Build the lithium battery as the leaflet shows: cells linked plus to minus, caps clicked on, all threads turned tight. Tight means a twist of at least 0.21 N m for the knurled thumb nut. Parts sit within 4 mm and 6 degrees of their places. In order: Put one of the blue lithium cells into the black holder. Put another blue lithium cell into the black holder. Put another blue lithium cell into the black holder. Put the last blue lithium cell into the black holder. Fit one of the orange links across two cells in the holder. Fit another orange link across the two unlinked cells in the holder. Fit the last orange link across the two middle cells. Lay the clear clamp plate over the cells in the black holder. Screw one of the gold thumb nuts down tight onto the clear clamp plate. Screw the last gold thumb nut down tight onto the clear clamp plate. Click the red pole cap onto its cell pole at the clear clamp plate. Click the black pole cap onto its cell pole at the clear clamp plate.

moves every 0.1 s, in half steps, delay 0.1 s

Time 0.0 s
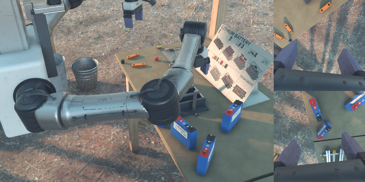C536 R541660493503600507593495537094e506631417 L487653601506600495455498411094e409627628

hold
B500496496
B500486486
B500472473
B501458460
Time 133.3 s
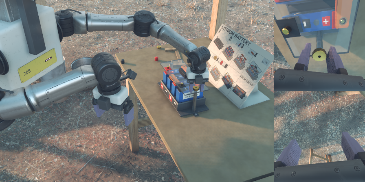C536 R472660435507600502588495453094e392631413 L557715547499600503599500517038e498653599

L500500500500466500500
L500502500500484500500
hold
L500500500
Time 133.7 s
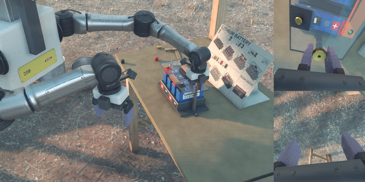C536 R472659435507600502588495453094e392631413 L557715547499600503592500539029e498653599

hold
hold
hold
L500500500500532500500
L500500500500568500500
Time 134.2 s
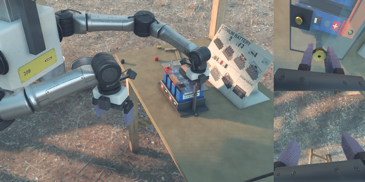C536 R472660435507600502588495453094e392631413 L557715547499600503593500537028e498653599

L500500500500596500500
L500500500500612500500
L500500500500620500500
L500500500500622500500e501492504
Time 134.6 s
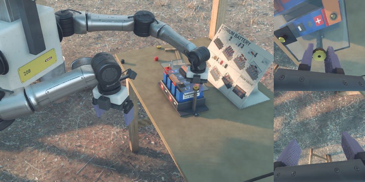C536 R472660435507600502588495453094e392631413 L558715547501600503589500455028e498653600

L500500500500620500500
L500500500501622499500
L500500500501622499500
L500500500500624500500
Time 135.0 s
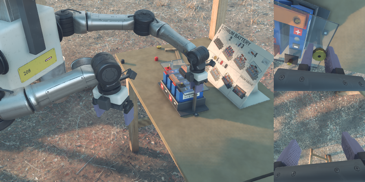C536 R472660435507600502588495453094e392631413 L558715547504600501522500402028e498652602

L500500500500622500500
L500500500500622500500
L500500500500622500500
L500500500501622499500
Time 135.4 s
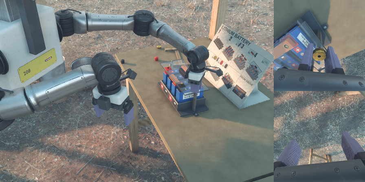C536 R472660435507600502588495453094e392631413 L558715547503600498447500415028e498653603

L500500500501622499500
L499500501500622500500
L499500501500622500500
L499500501501624499500
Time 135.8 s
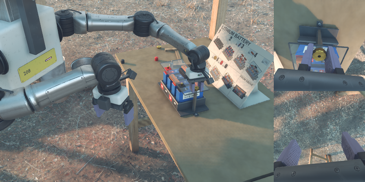C536 R472659435507600502588495453094e392631413 L558715547500600496400500500028e498654602

L499500501501622499500
L499502501500622500500e502496490
L499502501500622500500
L499502501500622500500
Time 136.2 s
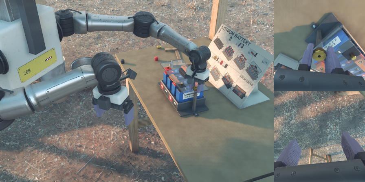C536 R472659435507600502588495453094e392631413 L557715547497600498437500578028e498654601

L499502501501622499500
L500502500501620499500
L500502500500606500500
L500500500500586500510
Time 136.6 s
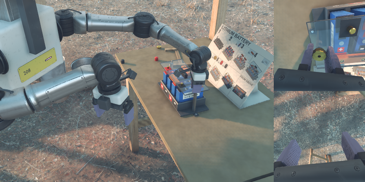C536 R472660435507600502588495453094e392631413 L557715547497600501517500599028e498655599

L500500500500558500500
L500500500500534500500
L500500500500516500500
hold
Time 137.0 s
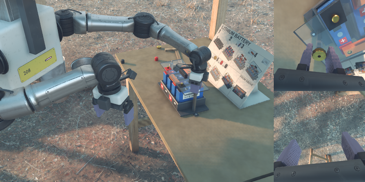C536 R472660435507600502588495453094e392631413 L557716547497600501545500589038e498655599

hold
L500500500500500500500
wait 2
L500500500500468500500
L500500500500434500500
L500500500500406500500
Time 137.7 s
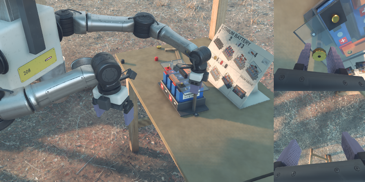C536 R472660435507600502588495453094e392631413 L557716547497600501538500592038e498655599

L500500500500392500500
L500500500499384501500e501494504
L500500500499382501500
L501500499500382500500
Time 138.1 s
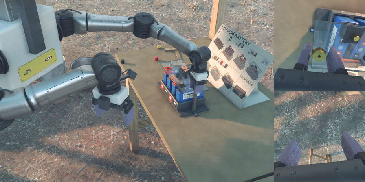C536 R472659435507600502588495453094e392630413 L557716547497600498455500589038e498654600

L501500499500380500500
L500500500500380500500
L501500501500380500500
L500500500500382500500
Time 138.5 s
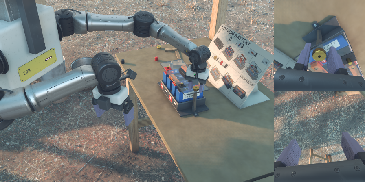C536 R472660435507600502588495453094e392631413 L557716547499600497403500523038e498654602

L500500500500382500500
L500500500500382500500
L500500500500380500500e500494503
L500500500500380500500
